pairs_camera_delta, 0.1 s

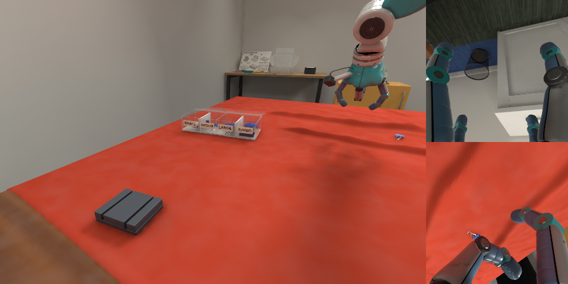R 400 -104 573, 30 68 66, 57 -69 45, 64, tips 0 23 85, 32 0 124, 0 100 105, -31 0 123. L -480 42 20, -28 78 57, 4 60 -80, 126, tips 0 73 123, 73 0 123, 0 -73 123, -73 0 123. Base. Head -43 22. Camera 952, 0 -93 -37

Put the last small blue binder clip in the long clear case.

R: position x=+49 y=+11 z=-4 rotation rx=+0.0 ry=+3.0 rz=+1.2 grip=+1 thumb thumb_x=+0 thumb_y=+0 thumb_z=-1 index index_x=+0 index_y=+0 index_z=+0 middle middle_x=+0 middle_y=+0 middle_z=+1 ring ring_x=+0 ring_y=+0 ring_z=+0 | L: middle middle_x=+0 middle_y=+0 middle_z=+0 | base forward=+0 left=+0 turn_left=+0.0
